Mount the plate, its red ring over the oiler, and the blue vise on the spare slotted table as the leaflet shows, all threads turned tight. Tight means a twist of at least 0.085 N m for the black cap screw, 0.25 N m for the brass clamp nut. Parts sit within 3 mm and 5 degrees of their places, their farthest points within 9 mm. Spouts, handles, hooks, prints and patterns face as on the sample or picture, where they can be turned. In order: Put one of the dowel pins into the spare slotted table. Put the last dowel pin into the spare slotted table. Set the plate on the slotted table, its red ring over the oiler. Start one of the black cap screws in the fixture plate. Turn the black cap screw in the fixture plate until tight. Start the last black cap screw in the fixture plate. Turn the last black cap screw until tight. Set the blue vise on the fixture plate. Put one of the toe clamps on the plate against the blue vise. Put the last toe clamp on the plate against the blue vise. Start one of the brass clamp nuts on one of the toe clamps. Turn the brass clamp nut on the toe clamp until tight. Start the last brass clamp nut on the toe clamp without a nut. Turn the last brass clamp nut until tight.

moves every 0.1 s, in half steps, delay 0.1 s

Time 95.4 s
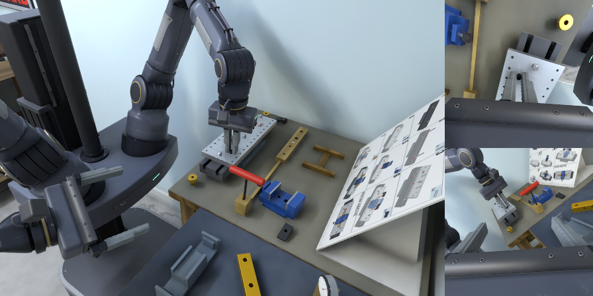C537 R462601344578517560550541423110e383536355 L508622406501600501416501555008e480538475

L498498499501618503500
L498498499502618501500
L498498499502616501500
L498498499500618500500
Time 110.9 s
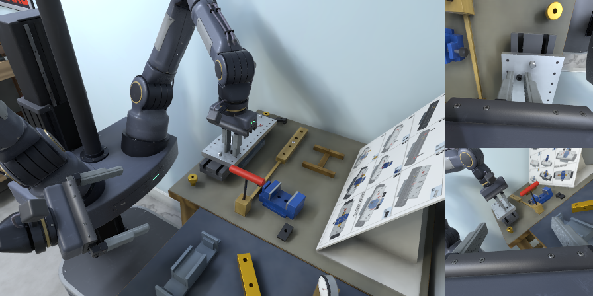C537 R462601344578517560550541423110e383536355 L508622406500600501408500540017e479537474

L499500502498382499500
L497498501500380500500
L499498502500380500500
L499498502500382500500
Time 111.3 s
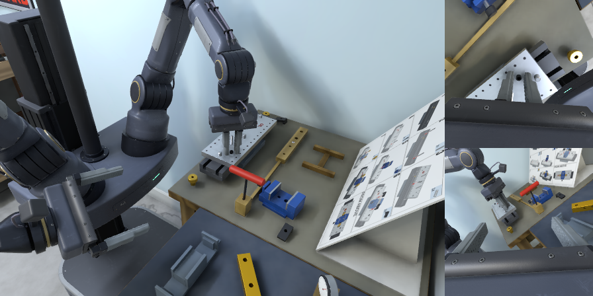C537 R462601344578517560550541423110e383536355 L508622406500600501409501458017e477536472

L499500502499384497500
L497500501499382497500
L497498501498382499500
L499498502498380499500
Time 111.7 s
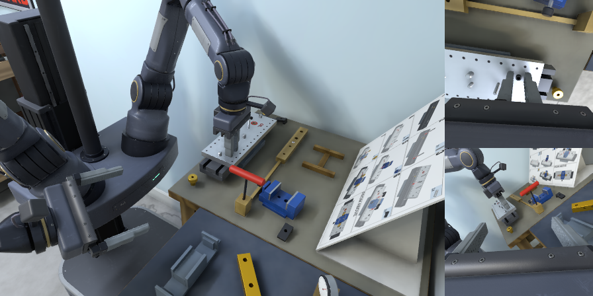C537 R462601344578517560550541423110e383536355 L508622406501600501469501405017e474535470

L499498502498380499500
L499500502498382499500
L499500502500382500500
L499500502500382500500
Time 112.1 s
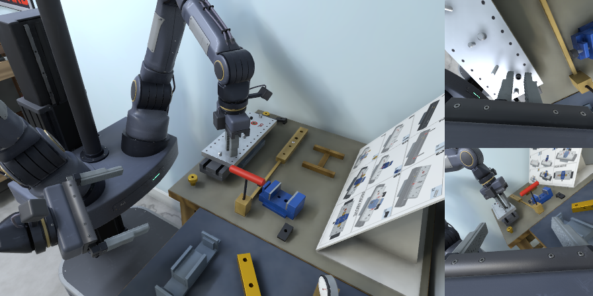C537 R462601344578517560550541423110e383536355 L508622406501600501551500414017e471534468

L499498502498384499500
L497498501498384499500
L499498502498386499483
L499500502498398499500
